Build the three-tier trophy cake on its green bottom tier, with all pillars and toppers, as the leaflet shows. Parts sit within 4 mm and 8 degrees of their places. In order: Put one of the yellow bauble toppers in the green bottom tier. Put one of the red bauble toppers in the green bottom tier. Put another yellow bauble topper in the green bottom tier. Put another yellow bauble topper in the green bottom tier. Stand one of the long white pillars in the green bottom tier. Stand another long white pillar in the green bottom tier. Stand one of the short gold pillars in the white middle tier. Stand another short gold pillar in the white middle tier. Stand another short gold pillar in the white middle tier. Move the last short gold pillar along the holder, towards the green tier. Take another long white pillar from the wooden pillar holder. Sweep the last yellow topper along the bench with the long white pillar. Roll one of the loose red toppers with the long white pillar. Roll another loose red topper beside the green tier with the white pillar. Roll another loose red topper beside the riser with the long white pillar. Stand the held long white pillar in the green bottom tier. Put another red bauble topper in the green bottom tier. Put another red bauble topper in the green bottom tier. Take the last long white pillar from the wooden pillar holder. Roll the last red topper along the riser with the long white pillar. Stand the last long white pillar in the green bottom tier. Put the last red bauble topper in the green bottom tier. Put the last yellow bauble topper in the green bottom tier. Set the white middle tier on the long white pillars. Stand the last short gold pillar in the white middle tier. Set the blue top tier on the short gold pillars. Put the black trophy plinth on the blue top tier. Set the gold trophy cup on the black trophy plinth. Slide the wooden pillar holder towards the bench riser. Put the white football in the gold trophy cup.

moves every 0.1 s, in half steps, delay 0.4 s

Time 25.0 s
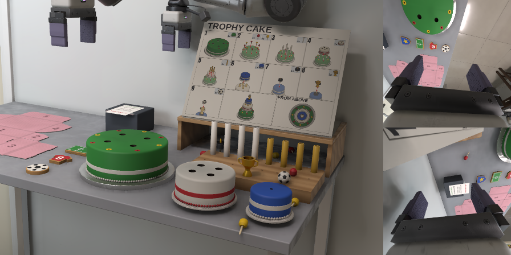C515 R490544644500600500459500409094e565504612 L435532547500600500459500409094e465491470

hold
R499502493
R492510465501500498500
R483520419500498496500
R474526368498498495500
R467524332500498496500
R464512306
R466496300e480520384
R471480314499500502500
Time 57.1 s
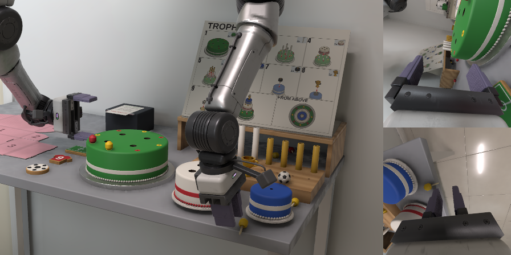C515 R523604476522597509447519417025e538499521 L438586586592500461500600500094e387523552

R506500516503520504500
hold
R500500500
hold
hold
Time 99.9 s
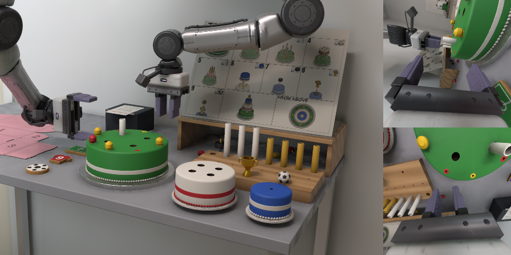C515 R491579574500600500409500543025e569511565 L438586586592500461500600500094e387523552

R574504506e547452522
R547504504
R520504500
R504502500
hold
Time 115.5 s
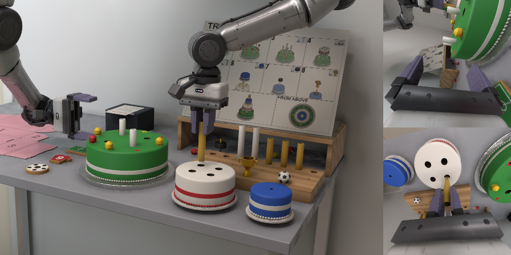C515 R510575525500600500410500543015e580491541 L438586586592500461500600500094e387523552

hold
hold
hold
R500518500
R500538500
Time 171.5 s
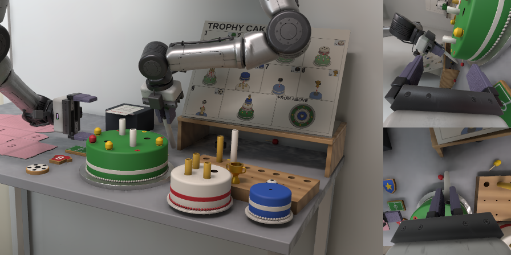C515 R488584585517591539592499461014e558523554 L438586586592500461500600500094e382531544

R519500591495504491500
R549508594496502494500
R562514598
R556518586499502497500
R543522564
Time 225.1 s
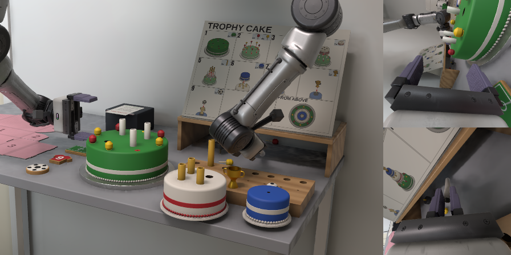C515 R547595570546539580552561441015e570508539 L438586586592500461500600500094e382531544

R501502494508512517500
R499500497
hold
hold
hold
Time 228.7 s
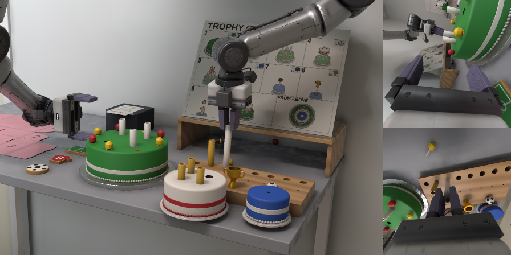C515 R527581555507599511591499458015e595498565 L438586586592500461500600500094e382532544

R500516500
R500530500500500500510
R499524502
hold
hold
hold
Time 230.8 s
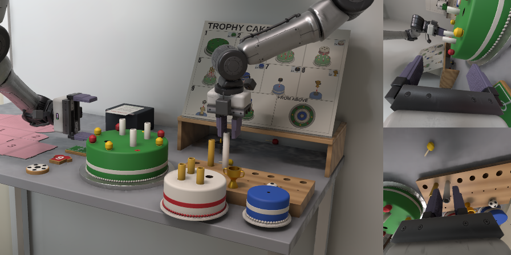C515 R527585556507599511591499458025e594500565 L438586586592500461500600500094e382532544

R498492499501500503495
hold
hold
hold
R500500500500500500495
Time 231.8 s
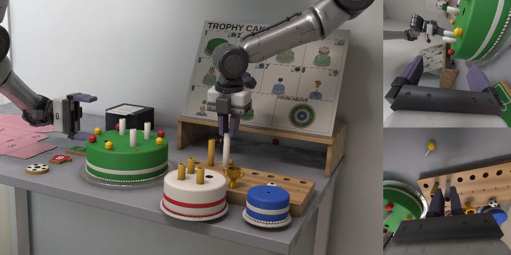C515 R527584555505599511591500458015e594499565 L438586586592500461500600500094e382532544

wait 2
R500476500
R499454497502500501500
R498450486509500495500
R493456472519500492500
R488462459530498488500
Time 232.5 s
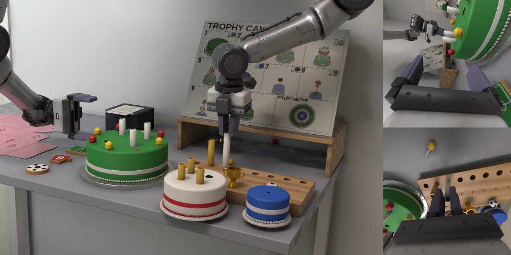C515 R527584556505599511591500458014e594499565 L438586586592500461500600500094e382532544

R492466456539498483500
R506474474543500480504
R521484499545500479500
R540498528551498477500
R551512546554498475500e484516497
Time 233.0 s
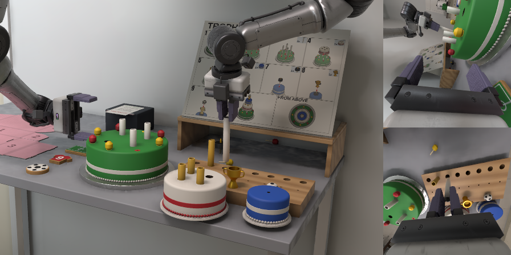C515 R525572549512596527591501459014e594496557 L438586586592500461500600500094e382532544

R552542562551498476500e479532512
R547570573545500479500
R541582572539500483500
R535576565531500486500
R528562558526500488500
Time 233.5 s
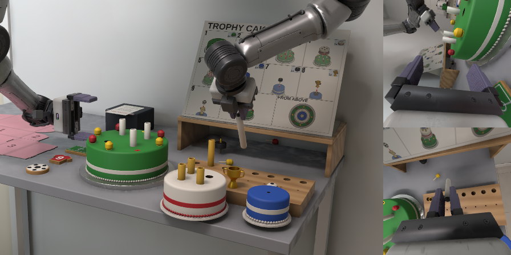C515 R534571554528570566592500460014e588498547 L438586585592500461500600500094e382531544

R524548553523500489500
R522538548523500489500
R520532543523500489500
R516526536519500492500
R511520527517500492500
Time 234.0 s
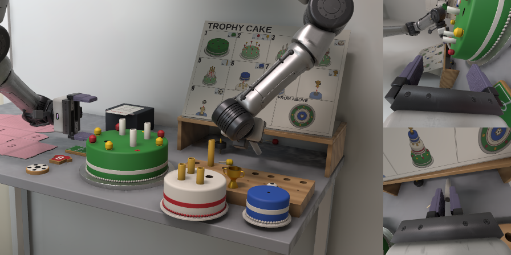C515 R543590571536541584592500461014e579509552 L438586586592500461500600500094e382531544

R506510516
R503502504503502499500
hold
R500500500500500500500
hold
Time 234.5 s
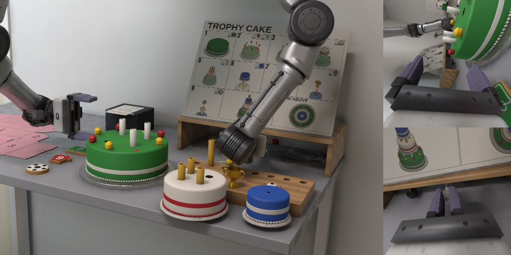C515 R548597581538521590592500461014e570517555 L438586586592500461500600500094e382531544

hold
hold
R507506519503500499500
R513512537505500498500
R518512546505500498500
R516508541
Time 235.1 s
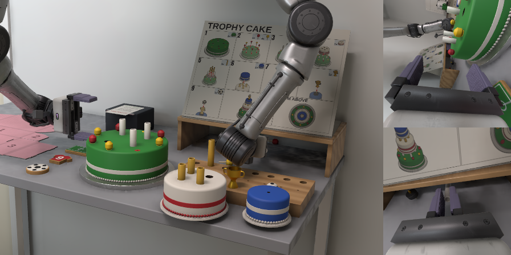C515 R548597581539521590592500461014e570518555 L438586586592500461500600500094e382531544

R515506534
R513506528
R508504517
hold
hold
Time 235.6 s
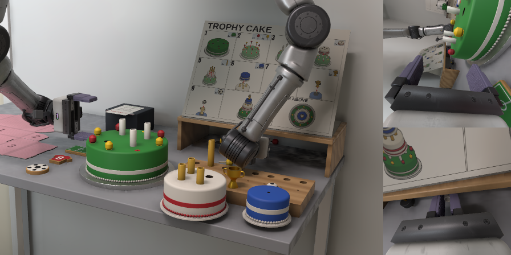C515 R551599590539518590592500461014e570519559 L438586586592500461500600500094e382531544

hold
R502500501
R503500504503500499500
R503502508
R502504510
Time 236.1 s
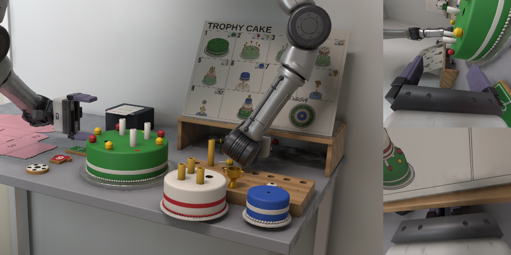C515 R553600594539518590592500461014e571519561 L438586586592500461500600500094e382531544

R504504511
R506502512
R506502512
R504502511
R505500509
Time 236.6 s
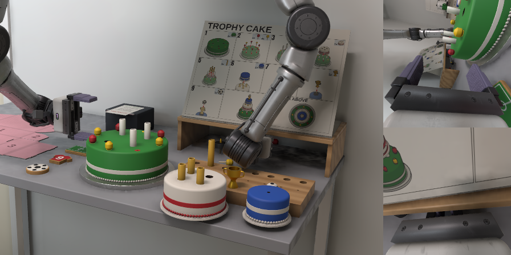C515 R553601595539517591592500461014e570520562 L438586586592500461500600500094e382531544

R506500510
R506500510
R504500511501500498500
R504500511
R504500511503500499500
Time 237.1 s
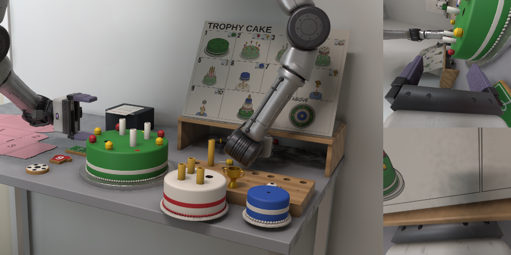C515 R554601598539517591592500461014e571520563 L438586586592500461500600500094e382531544

R506500512
R504500511503500499500
R504498511505500498500
R504498511505500498500
R506498512506500496500
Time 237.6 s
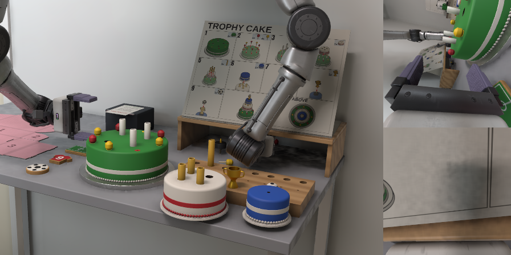C515 R556601601539515591592500461014e571520565 L438586586592500461500600500094e382531544

R506496510508500497500
R505494509508500497500
R502496505505500498500
hold
hold
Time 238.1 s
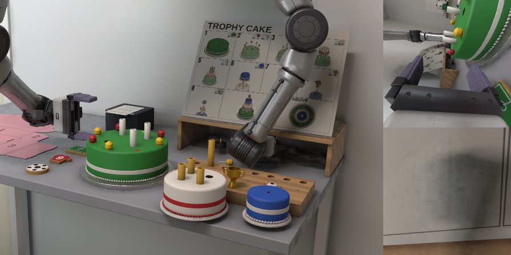C515 R557601604539510591592500461014e570521566 L438586586592500461500600500094e382531544

R501500503
R502496505504500497500
R503494508506500496500
R505496509508500497500
R505498509508500497500
R504500511506500496500
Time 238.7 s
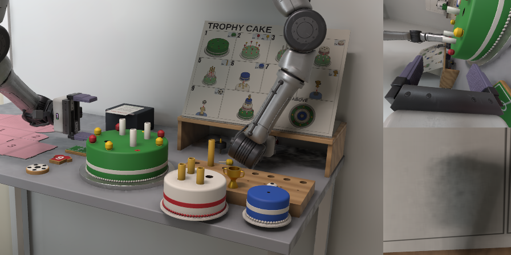C515 R557600605539507592592500461014e570521567 L438586586592500461500600500094e382531544

R503502508
R502502505
hold
hold
hold
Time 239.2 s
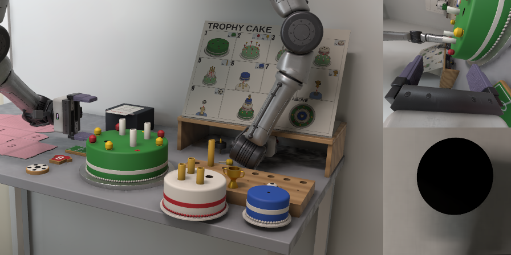C515 R558599607539500592592500461014e568522568 L438586586592500461500600500094e382531544

hold
hold
R500504500
R500506500
R500508500
R502506501
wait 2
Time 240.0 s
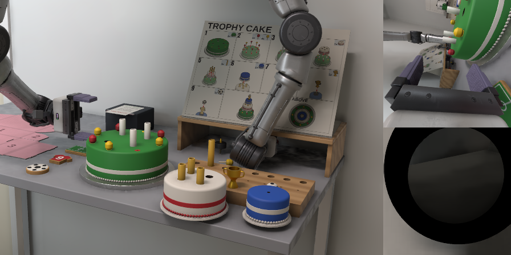C515 R559600608539500592592500461014e567523568 L438586586592500461500600500094e382531544

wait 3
R500502500499500502500
R500504500497500501500
R500502500497500501500
R498500499
R495496491496500503500
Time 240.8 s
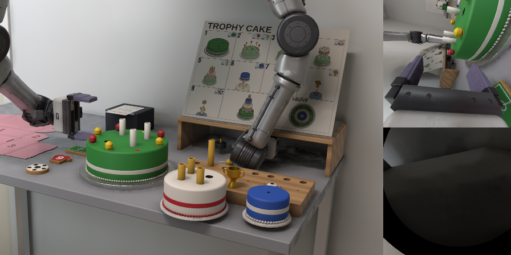C515 R559601608539500592592500461014e566524568 L438586586592500461500600500094e382531544

R491492482492500503500
R494492484495500502500
R500492496
R500496504503500499500
R501498507503500499500
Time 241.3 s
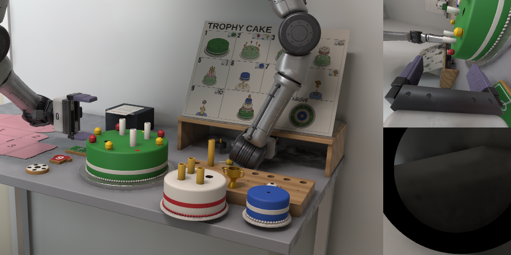C515 R558601607540503592592500460014e567523568 L438586586592500461500600500094e382531544

R501500503503500499500
R502500501
hold
hold
hold
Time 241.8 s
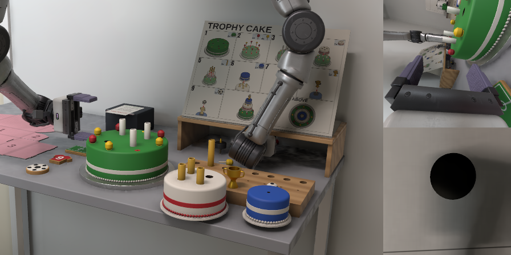C515 R558600606539504592592500461014e569522567 L438586586592500461500600500094e382531544

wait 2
R501504507503500499500
R504508511
R504510511
R503508504
R502504501
R498500499
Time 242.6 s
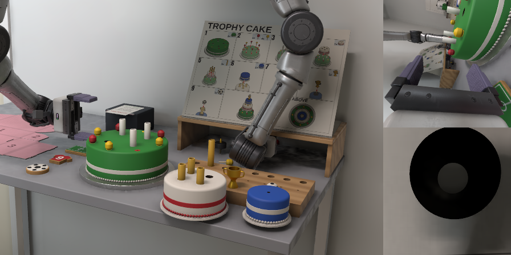C515 R558600607539502592592500461014e568522567 L438586586592500461500600500094e382531544

R494494488494500504500
R490490475489500504500
R494490480
R497494492500500500500
R500496504504500500500
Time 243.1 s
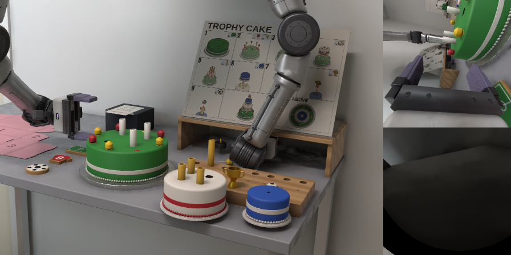C515 R558601608540502592592500460014e567523568 L438586586592500461500600500094e382531544

R503498508
R502500505503500499500
hold
hold
R500500500
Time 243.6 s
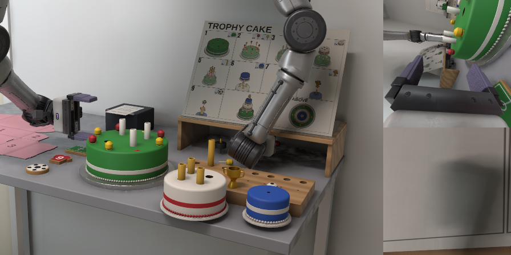C515 R557600605539506592592500460014e570521566 L438586586592500461500600500094e382531544

hold
hold
hold
hold
hold
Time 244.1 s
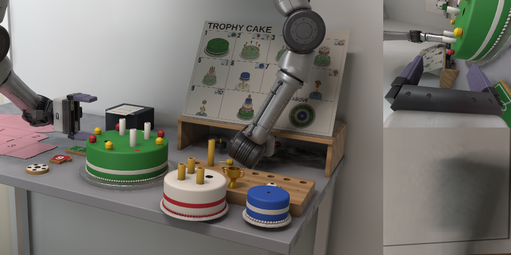C515 R558600606540505592592500460014e569521567 L438586586592500461500600500094e382531544

hold
hold
R513504502501500498500
R523506502503500499500
R521510503500500500500
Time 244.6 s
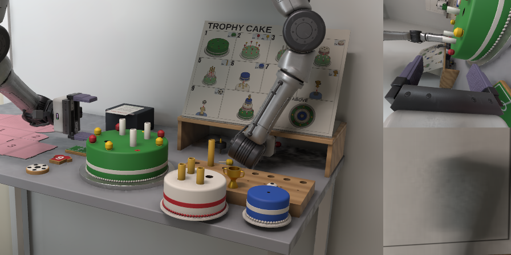C515 R558600606540505592592500460014e569521567 L438586586592500461500600500094e382531544

R512512503497500501500
hold
R501502498497500501500
R500496480495500502500
R501490465492500503500
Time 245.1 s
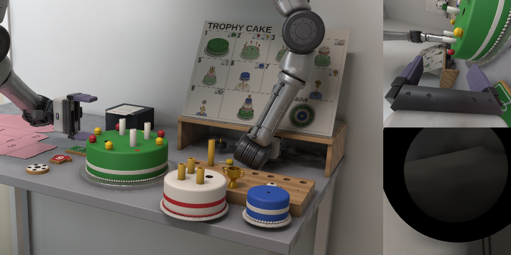C515 R561601606539504592592500461014e569522567 L438586586592500461500600500094e382531544

R502490472
R503494493500500500500
R503496508505500498500
R502498510505500498500
R502498505
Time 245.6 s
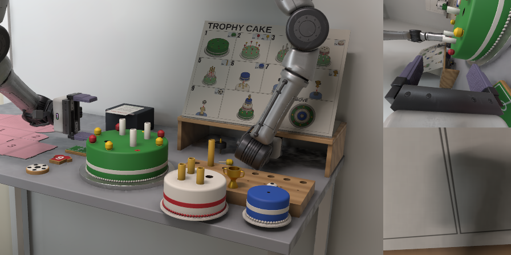C515 R562601602539509591592500460014e571520566 L438586586592500461500600500094e382531544

hold
hold
hold
hold
hold
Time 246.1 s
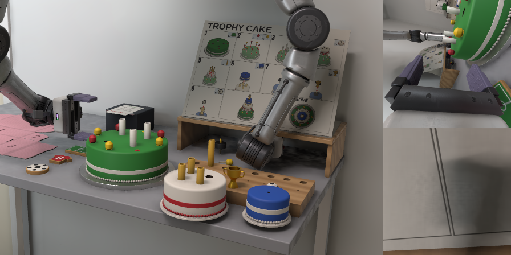C515 R562600603539506592592500461014e571520565 L438586586592500461500600500094e382531544

hold
hold
hold
hold
hold
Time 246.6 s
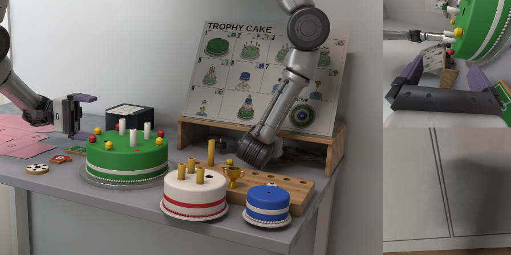C515 R562600603539506592592500461014e571520565 L438586586592500461500600500094e382531544

hold
hold
hold
R510504502
R520510505
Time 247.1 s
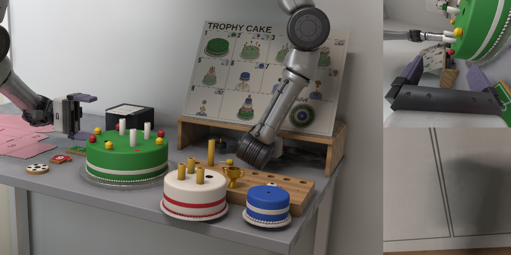C515 R562600603539506592592500461014e571520565 L438586586592500461500600500094e382531544

R520512505497500501500
R512512503494500504500
R505508503
R504502497497500501500
R505496476496500500500
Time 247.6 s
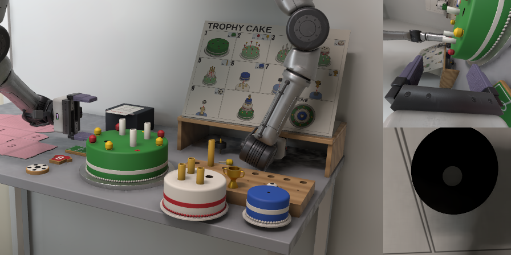C515 R565601603539506592592500461014e571520566 L438586586592500461500600500094e382531544

R511492454493500501500e515486487
R513492464497500501500
R512494493504500500500
R506496510508500497500
R504496511506500496500
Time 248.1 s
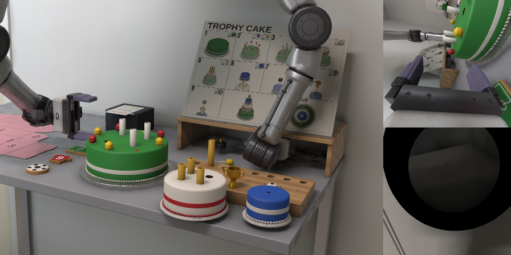C515 R567602601539511591592500461014e572519566 L438586586592500461500600500094e382531544

R502496505
hold
R502500501
hold
hold
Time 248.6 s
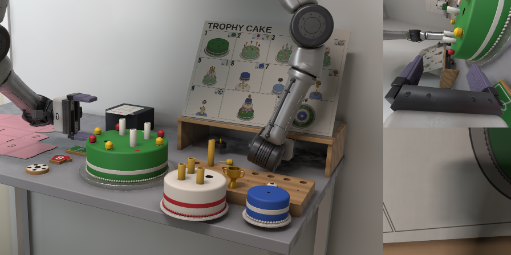C515 R569600599539508592592500461014e573518565 L438586586592500461500600500094e382531544

hold
hold
hold
hold
hold
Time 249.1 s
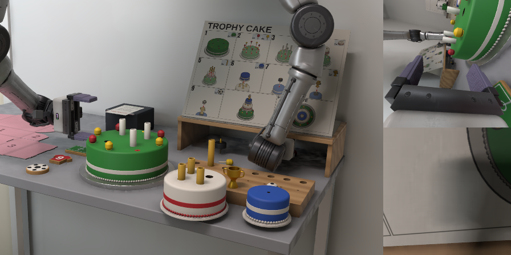C515 R569600599539508592592500461014e573518565 L438586586592500461500600500094e382531544

hold
hold
hold
hold
hold
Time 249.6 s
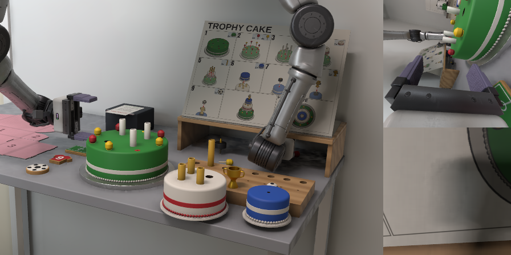C515 R569600599539508592592500461014e573518565 L438586586592500461500600500094e382531544

hold
hold
hold
hold
R517500492
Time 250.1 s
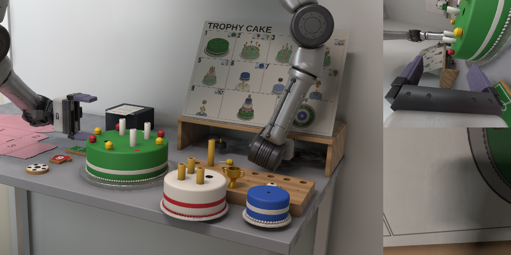C515 R569600599539508592592500461014e573518565 L438586586592500461500600500094e382531544

R535500483
R538504480497500501500
R530508483494500504500
R514512489492500503500
R503514493492500503500
hold
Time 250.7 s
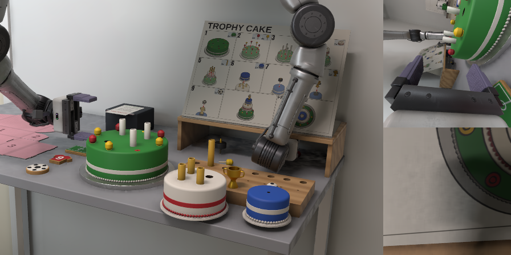C515 R572600597539508592592500461014e574518565 L438586586592500461500600500094e382531544

R497504496496502503500
R495498487496500503500
R493496477495500502500
R492494470
R490494469497500501500
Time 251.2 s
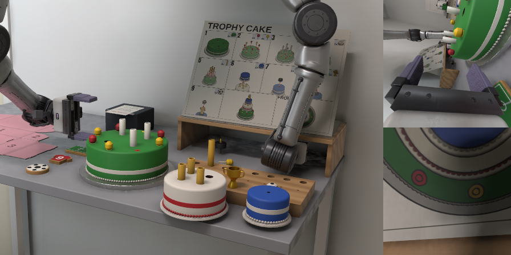C515 R576603595539514591592500461014e574517564 L438586586592500461500600500094e382531544

R488496470
R490496469497500501500
R490494469497500501500
R491494467496500503500
R489494466
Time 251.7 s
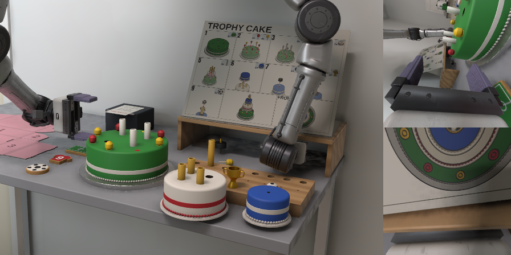C515 R575602589539517590592500461014e575516561 L438586586592500461500600500094e382531544

R489492466497500501500
R488492464495500502500
R488492464495500502500
R487490458495500502500
R486490456495500502500
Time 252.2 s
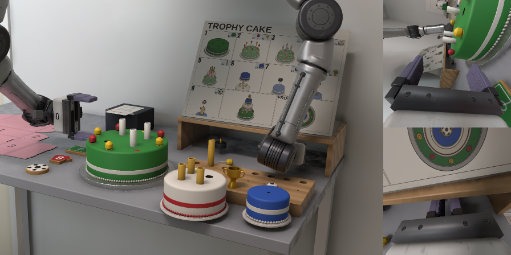C515 R572601580539520590592500461014e575514557 L438586586592500461500600500094e382531544

R486488451496500503500
R484486450496500503500
R484478450495500502500
R486470454495500502500
R489464462492500503500
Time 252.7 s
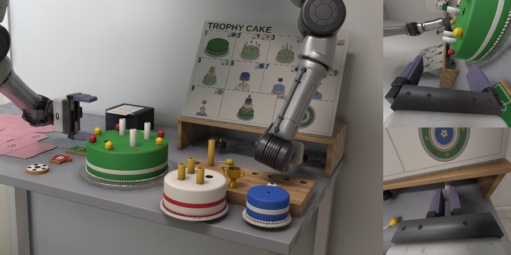C515 R569598570538525589592500461014e575512552 L438586586592500461500600500094e382531544

R491462472489500504500
R496474485
hold
hold
hold
